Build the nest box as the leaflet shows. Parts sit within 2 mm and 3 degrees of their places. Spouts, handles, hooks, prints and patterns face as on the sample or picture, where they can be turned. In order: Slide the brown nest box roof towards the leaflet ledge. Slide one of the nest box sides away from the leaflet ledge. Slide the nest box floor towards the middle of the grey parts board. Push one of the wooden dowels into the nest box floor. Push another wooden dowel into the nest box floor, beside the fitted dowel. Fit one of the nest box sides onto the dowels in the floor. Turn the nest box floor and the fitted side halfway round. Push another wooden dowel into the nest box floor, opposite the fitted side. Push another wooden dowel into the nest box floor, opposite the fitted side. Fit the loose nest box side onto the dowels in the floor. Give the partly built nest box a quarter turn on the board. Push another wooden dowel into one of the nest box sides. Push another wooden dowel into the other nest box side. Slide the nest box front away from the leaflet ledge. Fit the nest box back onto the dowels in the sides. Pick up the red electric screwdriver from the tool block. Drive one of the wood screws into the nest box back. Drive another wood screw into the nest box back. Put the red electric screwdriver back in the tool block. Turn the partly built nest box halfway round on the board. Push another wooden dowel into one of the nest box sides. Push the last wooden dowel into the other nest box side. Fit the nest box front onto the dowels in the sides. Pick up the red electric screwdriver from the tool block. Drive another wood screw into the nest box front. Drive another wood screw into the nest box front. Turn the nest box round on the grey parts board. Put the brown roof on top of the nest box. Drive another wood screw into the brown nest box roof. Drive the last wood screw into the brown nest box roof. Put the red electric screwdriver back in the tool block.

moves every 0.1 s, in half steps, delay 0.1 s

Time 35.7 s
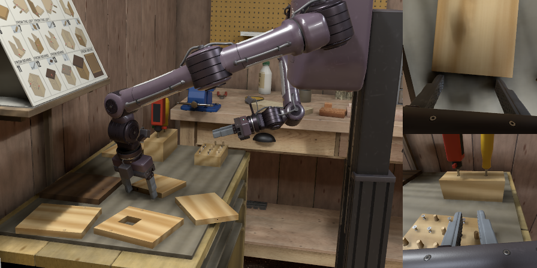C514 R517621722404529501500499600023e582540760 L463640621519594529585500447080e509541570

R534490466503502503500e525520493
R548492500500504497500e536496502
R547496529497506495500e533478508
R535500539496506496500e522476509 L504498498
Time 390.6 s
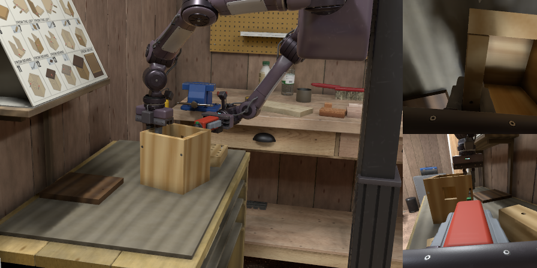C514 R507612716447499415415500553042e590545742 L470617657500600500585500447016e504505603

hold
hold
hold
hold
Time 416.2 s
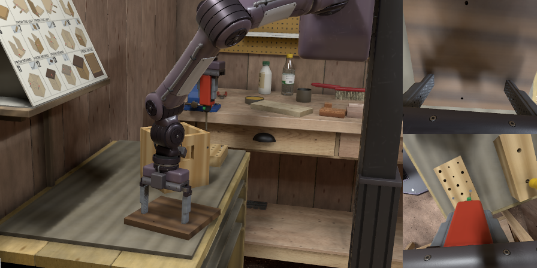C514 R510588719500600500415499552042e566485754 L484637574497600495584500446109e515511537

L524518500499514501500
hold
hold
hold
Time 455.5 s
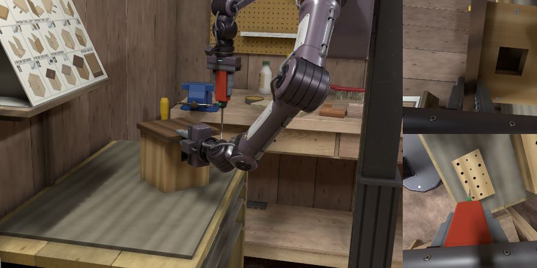C514 R523582714500600500415500552042e576485758 L489598629446500584500600500016e556542526

R463444440e447464469
R461438430499502501500e441448458
R465432425e445442451
R472430424e452436446
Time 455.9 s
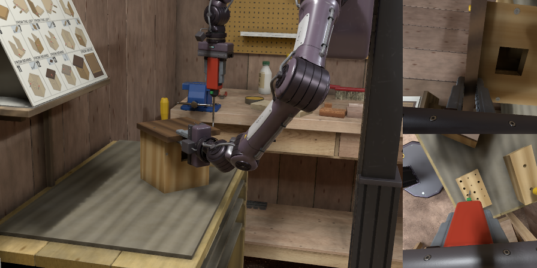C514 R515569701499600500415500553042e566477752 L489598629446500584500600500016e556542526

R479430422e457440443
R482432419e463438437
R481438416500498500500e461448433
R477444415e459460429
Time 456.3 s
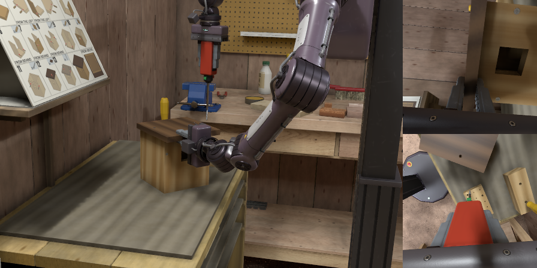C514 R510555683499600500415500553042e556464739 L489598629446500584500600500016e556542526

R470454417e465458420
R468464422e467466420
R473482441500498500500e470486438
R482502463e475502459
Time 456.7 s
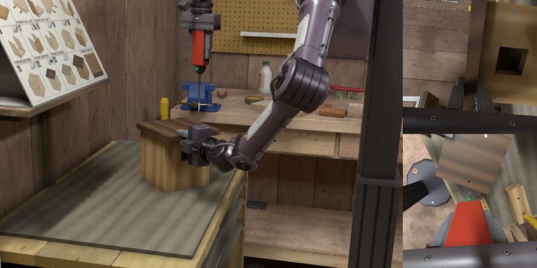C514 R502546664500600500415500552042e547454720 L489598629446500584500600500016e556542526

R491512484
R500514497
hold
hold
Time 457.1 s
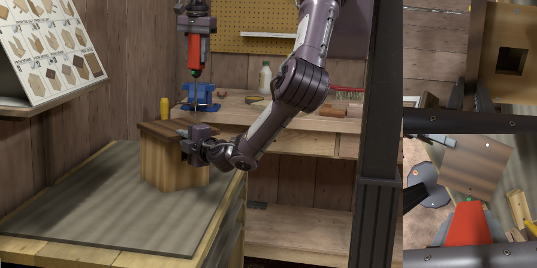C514 R501549662500600500414500552042e545456718 L489598629446500584500600500016e556542526

hold
hold
hold
R503498503
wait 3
R503498503
R503500503
R501504501
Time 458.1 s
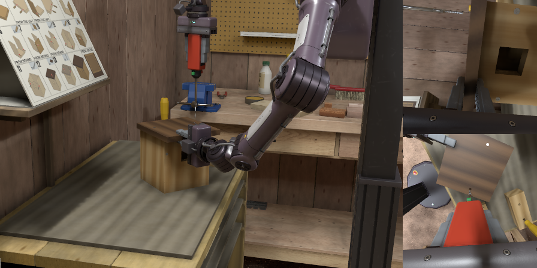C514 R501549662500600500414500552042e545456718 L489598629446500584500600500016e556542526

R501506501
R501506501
R501504501
R501504501
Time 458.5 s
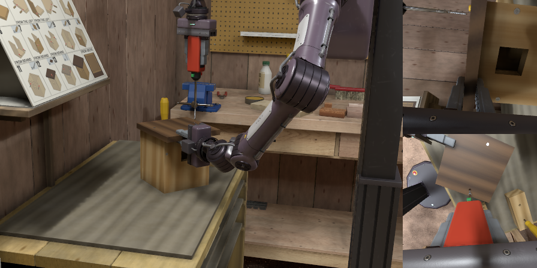C514 R500551662500600500414500552042e544457718 L489598629446500584500600500016e556542526

R503504503
R504506501
R504506501
R504506501
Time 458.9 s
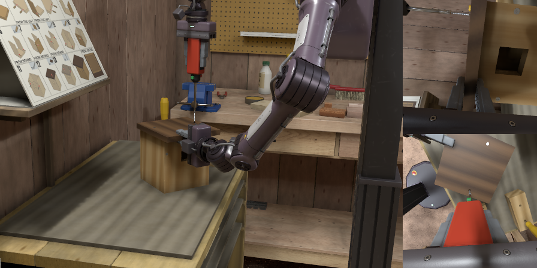C514 R500553662500600500414500552042e544458718 L489598629446500584500600500016e556542526

R503506500
R501504501
R503502503
hold
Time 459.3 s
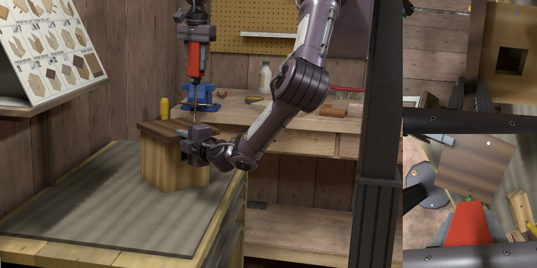C514 R500555662500600500414500552042e543459717 L489598629446500584500600500016e556542526

hold
hold
R503498500
R503502500
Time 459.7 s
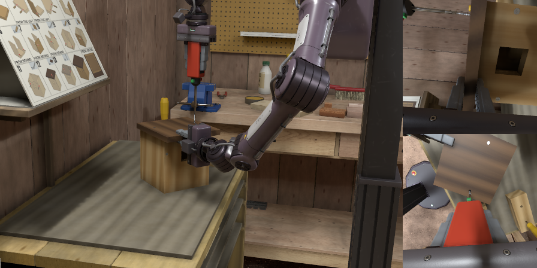C514 R500555662500600500414500552042e543459718 L489598629446500584500600500016e556542526

R503506503
R503508503
R504510501
R504510501
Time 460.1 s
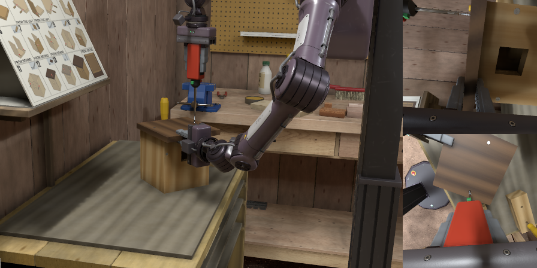C514 R500557662500600500414500552042e543460718 L489598629446500584500600500016e556542526

R503510503
R503514503
R503518503
R504520504
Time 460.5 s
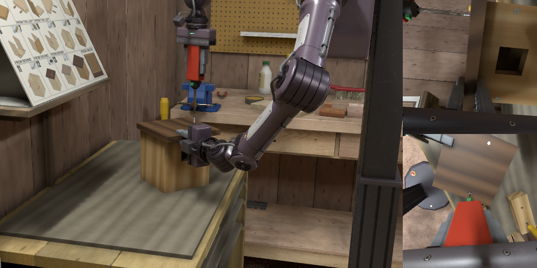C514 R500557661499600500414500551042e542460717 L489598629446500584500600500016e556542526

R504522504
R504522504
hold
R504522504
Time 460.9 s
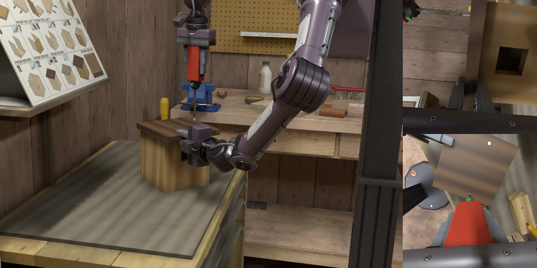C514 R500558661500600500414500551042e542460717 L489598629446500584500600500016e556542526

R504522504
R504522504
hold
R504522504
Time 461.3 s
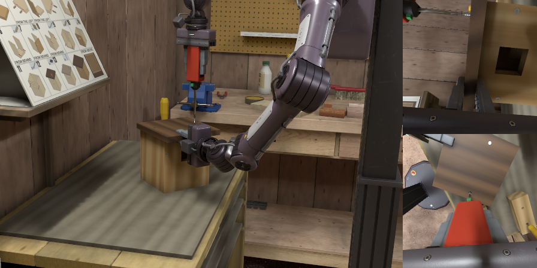C514 R500558661500600500414500551042e542461717 L489598629446500584500600500016e556542526

hold
R504520504500502500500
R504520504
hold
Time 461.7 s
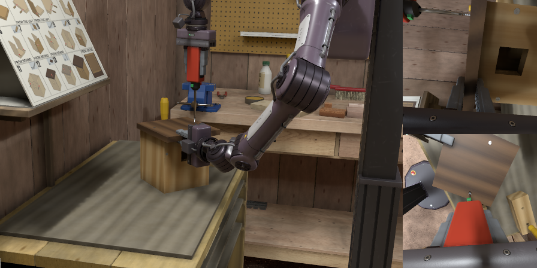C514 R500558661500600500414500551042e542461717 L489598629446500584500600500016e556542526

hold
hold
hold
hold
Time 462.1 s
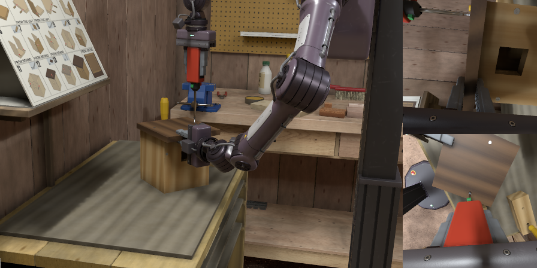C514 R500559661500600500414500551042e542461717 L489598629446500584500600500016e556542526

hold
R504516504
R504518504
R504520504
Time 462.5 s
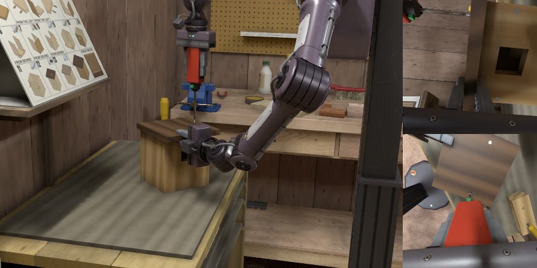C514 R500559661500600500414500551042e541461717 L489598629446500584500600500016e556542526

R504524504
R504528504
R504530504
hold
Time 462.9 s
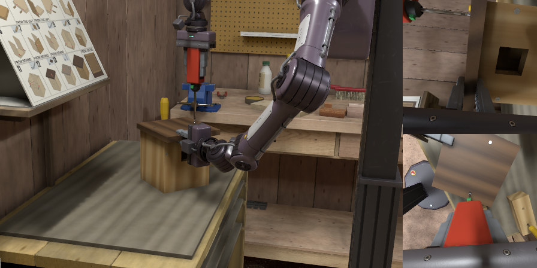C514 R500560661500600500414500551042e541461717 L489598629446500584500600500016e556542526

R503530505
R503530505
R504532504
hold
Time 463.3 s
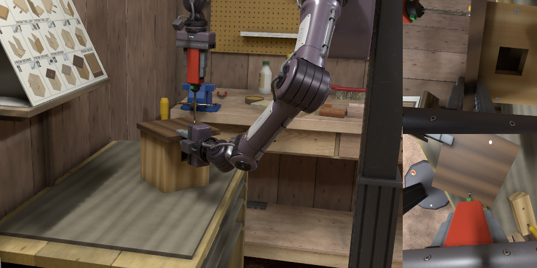C514 R500560661500600500414500551042e541462717 L489598629446500584500600500016e556542526

R504532504
hold
R505532507
R505532507
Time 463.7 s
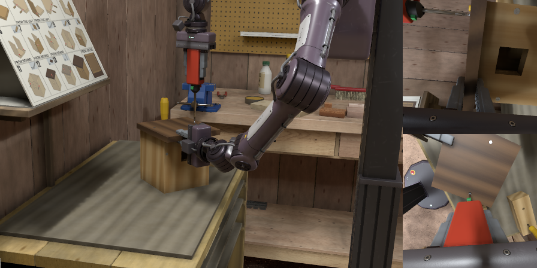C514 R500560661500600501414500551042e541462716 L489598629446500584500600500016e556542526

R504534504
hold
R504534504
hold
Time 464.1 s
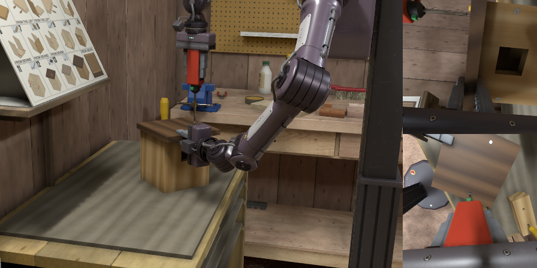C514 R500561661500600501414500551042e541462716 L489598629446500584500600500016e556542526

R505534507
R505534507
R504534504
R504536504
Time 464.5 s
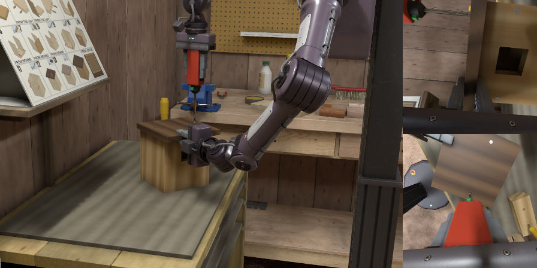C514 R500561661500600500414500551042e541462717 L489598629446500584500600500016e556542526

hold
hold
R505536507
R505536507
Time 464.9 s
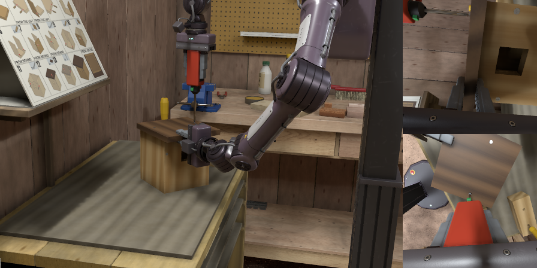C514 R500561661500600501414500551042e541462716 L489598629446500584500600500016e556542526

hold
R504538504
hold
hold
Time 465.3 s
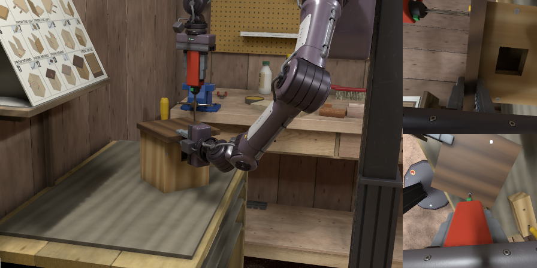C514 R500562661500600501414500551042e540463716 L489598629446500584500600500016e556542526

hold
hold
R505536507
hold
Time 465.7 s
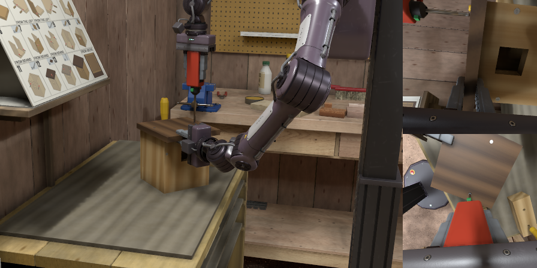C514 R500562661500600501414500551042e540463716 L489598629446500584500600500016e556542526

R506536505
R504536504
hold
hold
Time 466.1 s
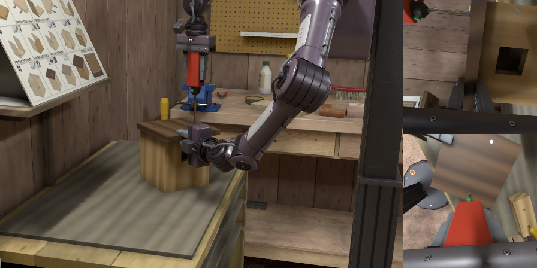C514 R500562661500600500414500550042e540463716 L489598629446500584500600500016e556542526

R505536507
hold
R506536505
hold
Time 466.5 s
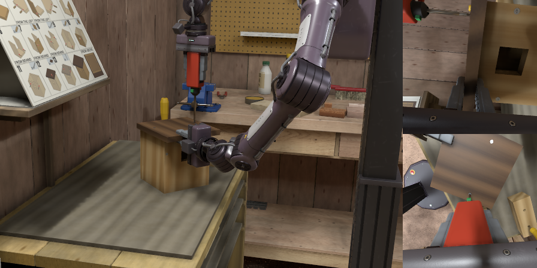C514 R500562661500600500414500550042e540463716 L489598629446500584500600500016e556542526

R504536504
hold
hold
R505536507
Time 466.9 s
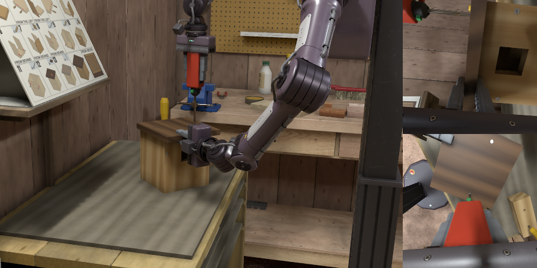C514 R500563661500600501414500550042e540463716 L489598629446500584500600500016e556542526

hold
hold
hold
hold
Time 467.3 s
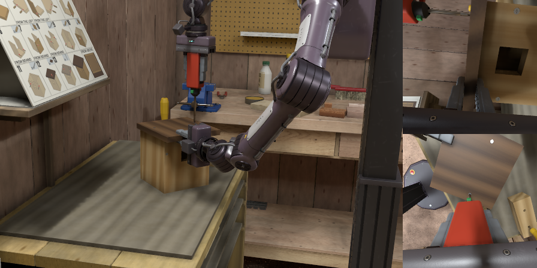C514 R500563661500600500413500550042e540463716 L489598629446500584500600500016e556542526

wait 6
R504532504
R504526504
R504516504
R505504507
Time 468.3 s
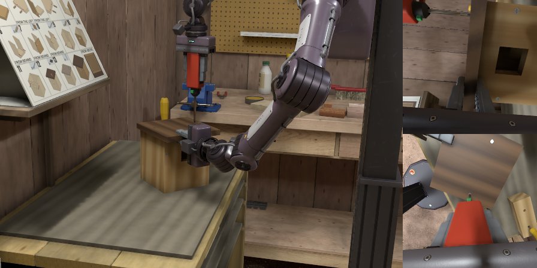C514 R500563661500600501413500550042e540463716 L489598629446500584500600500016e556542526

R505490507
R503476505500506500500 L501500501500500500530
R497464516501510501500
R490464529501516501500 L503500500
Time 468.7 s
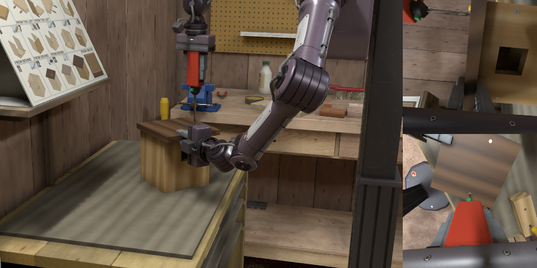C514 R500561662501600500415501553042e541463718 L489598629446500584500600500016e556542526

R480474549500528503500 L508500494
R469484564500540503500 L513500485
R464492573499546501500 L523500472
R462498576499548501500e508510524 L529500462
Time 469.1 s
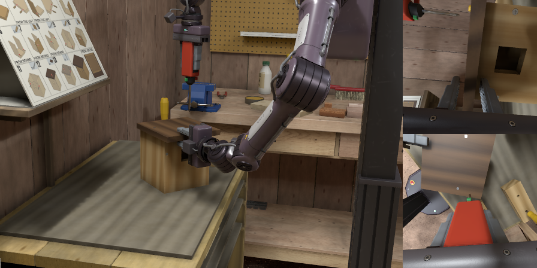C514 R495555672499600500428499569042e545461723 L490598627446500584500600500038e557541525

R462508576499548501500e504514517 L532498456
R461518573500546500500 L533498454
R463530571500546500500 L533500454
R463538571500548500500 L529500459
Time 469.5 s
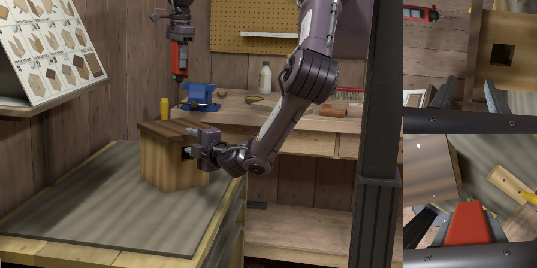C514 R486557688499600500457500590042e546464728 L497598618446500584500600500046e559536520

R464548570499548499500 L522498469
R463554569499546499500 L515498481
R461560567500544500500 L510500492
R464564561500544500500
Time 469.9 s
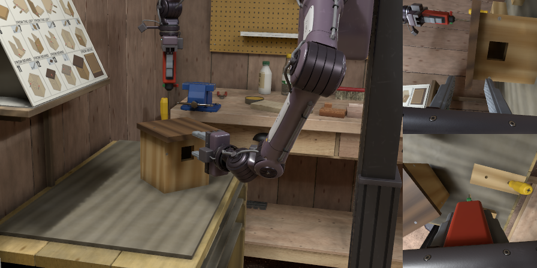C514 R477568703500600499492501600042e543473729 L501598611446500584500600500046e561532517

R471562550500536500500
R479554535500524500500
R490538518501514501500
R499524507
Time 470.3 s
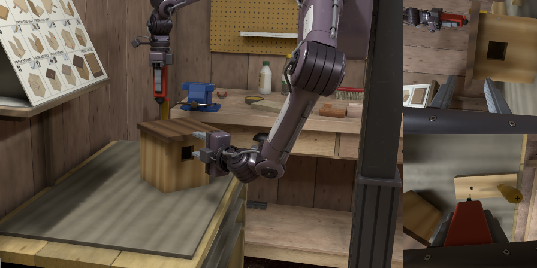C514 R469582714501600498519501598042e539485726 L501598610446500584500600500046e562532517

hold
hold
hold
R503498500
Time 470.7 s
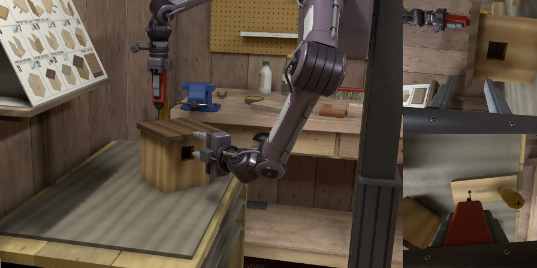C514 R469586715500600499522501598042e538487726 L501598610446500584500600500046e562532517

hold
hold
hold
L503500500
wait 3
R503502500
